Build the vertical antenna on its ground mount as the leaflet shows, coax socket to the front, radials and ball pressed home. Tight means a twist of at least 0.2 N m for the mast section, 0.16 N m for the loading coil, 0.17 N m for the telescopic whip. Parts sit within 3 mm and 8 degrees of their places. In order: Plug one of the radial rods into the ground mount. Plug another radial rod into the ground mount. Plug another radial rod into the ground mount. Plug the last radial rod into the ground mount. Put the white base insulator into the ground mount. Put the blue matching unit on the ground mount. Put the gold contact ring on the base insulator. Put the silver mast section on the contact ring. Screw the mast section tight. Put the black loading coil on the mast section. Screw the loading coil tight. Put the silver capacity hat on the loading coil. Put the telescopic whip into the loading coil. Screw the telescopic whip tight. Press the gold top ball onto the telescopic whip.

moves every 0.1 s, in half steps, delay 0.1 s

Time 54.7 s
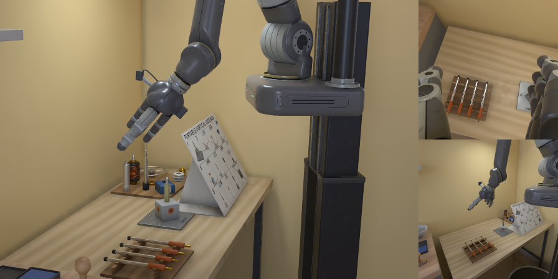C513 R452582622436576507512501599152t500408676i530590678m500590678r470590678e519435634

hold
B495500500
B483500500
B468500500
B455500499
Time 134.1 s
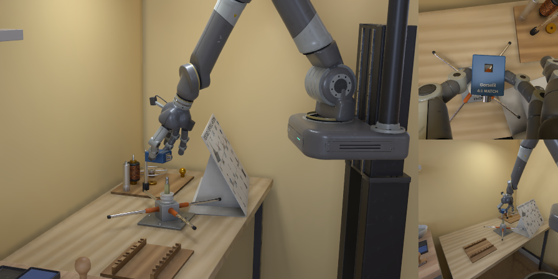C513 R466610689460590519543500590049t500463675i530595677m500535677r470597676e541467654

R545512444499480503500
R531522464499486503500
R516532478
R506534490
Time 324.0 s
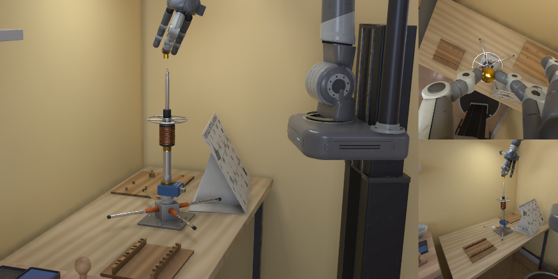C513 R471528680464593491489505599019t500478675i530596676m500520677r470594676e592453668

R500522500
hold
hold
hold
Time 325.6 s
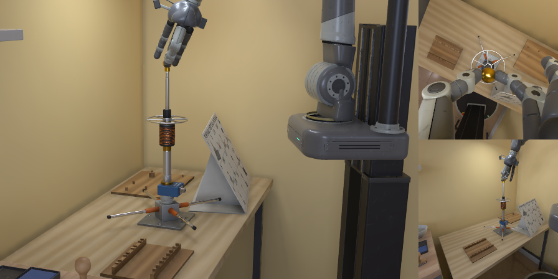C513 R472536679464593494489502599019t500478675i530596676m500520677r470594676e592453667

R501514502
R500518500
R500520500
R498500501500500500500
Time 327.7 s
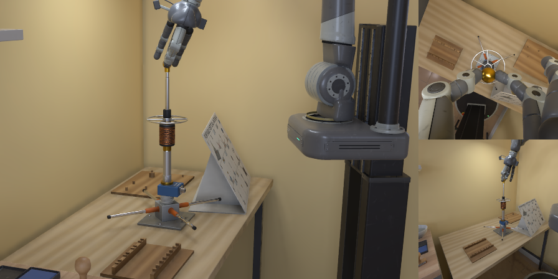C513 R472537679464593494489502599020t500478675i530596676m500521677r470594676e592453667

Rt500497500m500503500
Rt500494500i500505497m500505500r500506498
Rt500493500i500515492m500506500r500515492
Rt500493500i500520488r500517491
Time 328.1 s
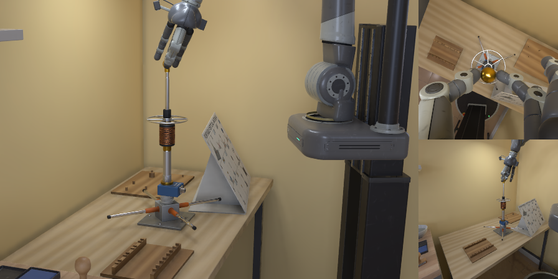C513 R472537679464593494489502599030t500473675i530598675m500526678r470597675e592453667

R502496499t500497500i500519488r500516490
R504476500i500514490r500514490
R508456502i500510493r500512491
R512446510i500506495r500509493
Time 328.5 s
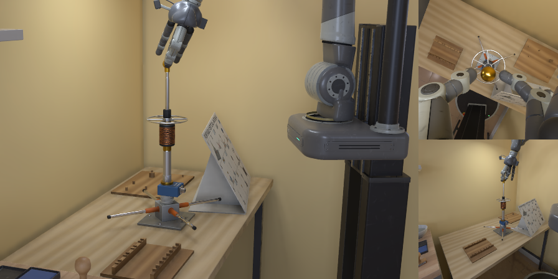C513 R472534679464593494489502599038t500468675i530620661m500529678r470616663e594453668

R513448520499502498500i500503497r500506495
R515458549499506498500
R520470580498508501500i500505496r500502498
R524478605496510500500i500505496
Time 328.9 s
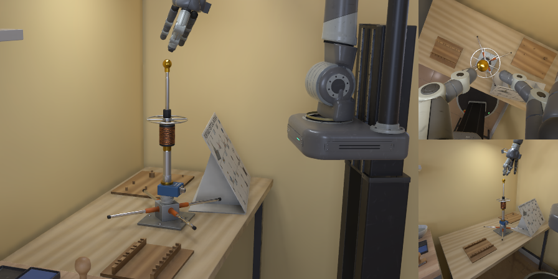C513 R476523687464593495492502600038t500468675i530620661m500529678r470624657e597454668

R526486617497514499500
R531502615497514499500i500501499
R538520606498514501500
R551548595498516501500
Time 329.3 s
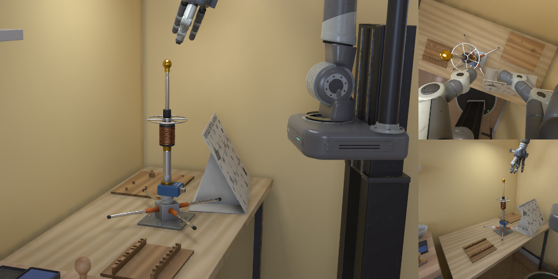C513 R481521709464593495501505600038t500468675i530624658m500530678r470624657e595453669

R558572580496518502500
R560586561496518502500
R563594546498516501500
R563602534498516501500
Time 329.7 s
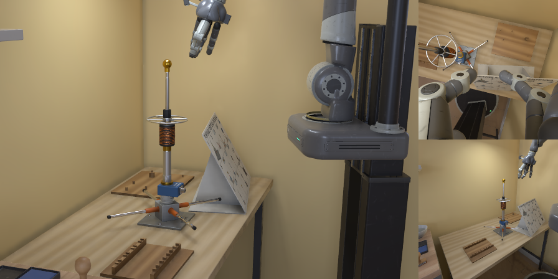C513 R494538729462592497515509599038t500468675i530623658m500530678r470624657e596454669

R561606526498514501500
R560608520498514501500
R559608517498514501500
R559608514498514501500
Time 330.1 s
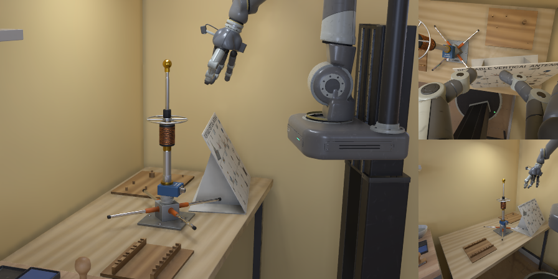C513 R506559734461592499524511596038t500468675i530623658m500530678r470624657e595453670

R559608514498514501500
R558608512498512501500
R558606512498512501500
R558604515498514501500
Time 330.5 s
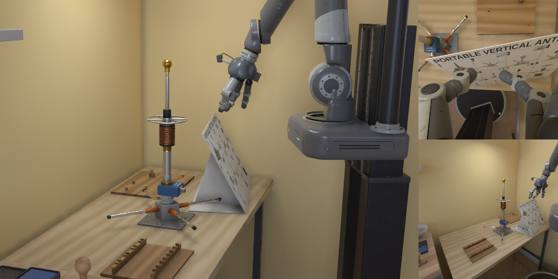C513 R521586738460592501534514593038t500468675i530623658m500530678r470624657e577455674

R558604515496514502500e387534555
R557606513496512502500
R557610513498512501500
R558608515498514501500
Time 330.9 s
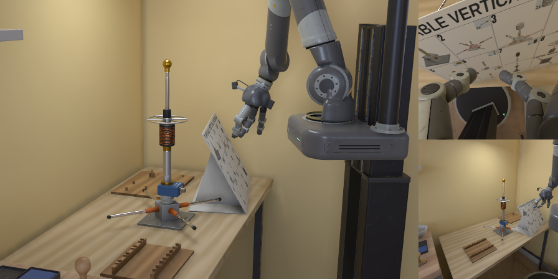C513 R533610741459591502543517589038t500468675i530623658m500530678r470624657e553465691

R557604513496514502500
R546596510496510502500
R532586508499508503500
R513574507501506502500
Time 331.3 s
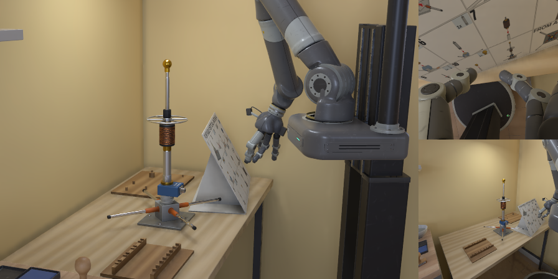C513 R544630744459591503550519585038t500468675i530623658m500530678r470624657e543478709

R496564505500504500500
R486554503
R483546502
R483528502
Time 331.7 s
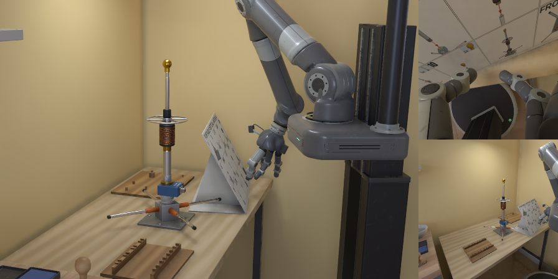C513 R544645745458591504552520583038t500468675i530623658m500530678r470624657e537493721

R484510499
R484500499
R485498501
R484500504t500499501
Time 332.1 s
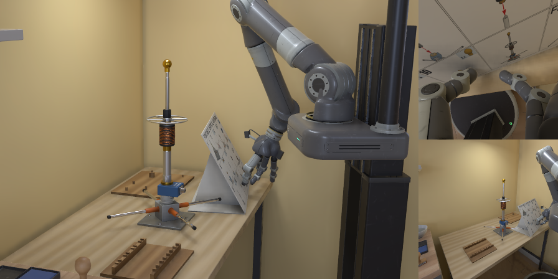C513 R541649745458591504552520583038t500469675i530623658m500530678r470624657e534497721

R484500504
R485500501
R485500501
R489500501
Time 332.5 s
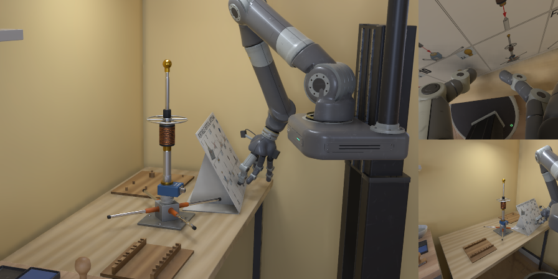C513 R537649746458591504552520583038t500468676i530623658m500530678r470624657e532496719

hold
R498500501
hold
hold
R511488499
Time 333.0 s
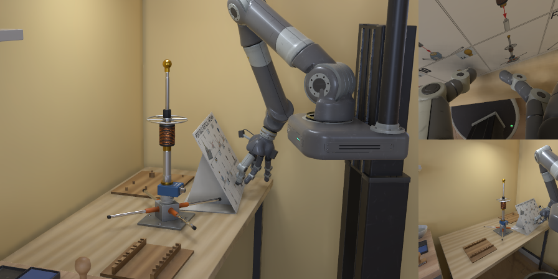C513 R536648746458591504552520583038t500468676i530623658m500530678r470624657e532496719

R520474496t500495500m500504500
R525464496t500487500m500513501
R521458498t500480500m500520501
R511440499m500517500
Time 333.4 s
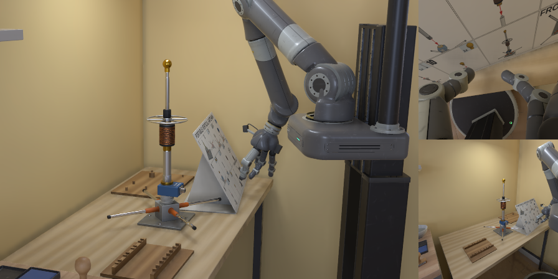C513 R540642746458591505552520583051t500462676i530623658m500536678r470624657e535491717

R502422499
R497406499500500500500
R494398501
R495404503
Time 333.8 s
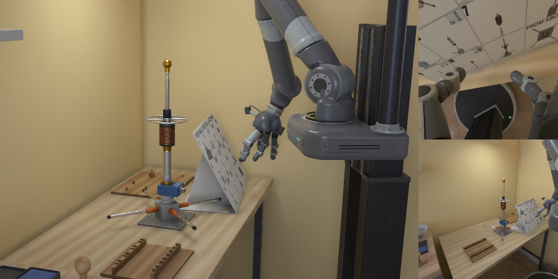C513 R541624745458591505552520583078t500448676i530623658m500550678r470624657e544476706

R496418502
R496440500
R496460502
R496480502
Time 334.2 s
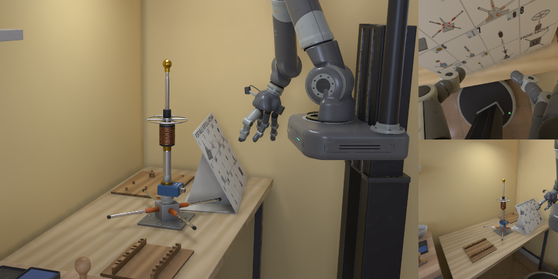C513 R540608745458591505552520583079t500448676i530623658m500550678r470624657e558463690

R498494501
hold
R500500500
hold
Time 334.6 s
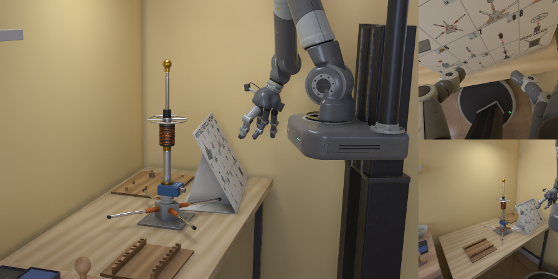C513 R540606746458591505552520583079t500448676i530623658m500550678r470624657e560461688

hold
hold
hold
hold
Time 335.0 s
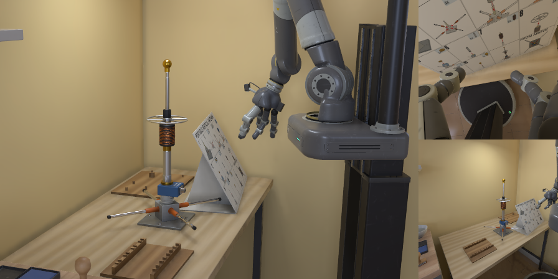C513 R540606746458591505552520583079t500448676i530623658m500550678r470624657e560461688

hold
hold
hold
hold
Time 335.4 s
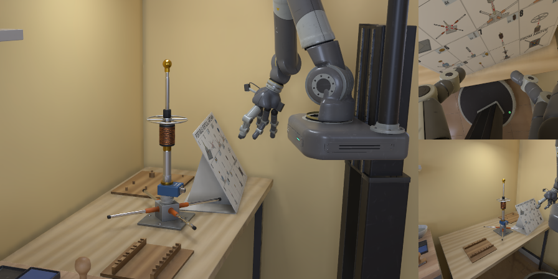C513 R540606746458591505552520583079t500448676i530623658m500550678r470624657e560461688

done
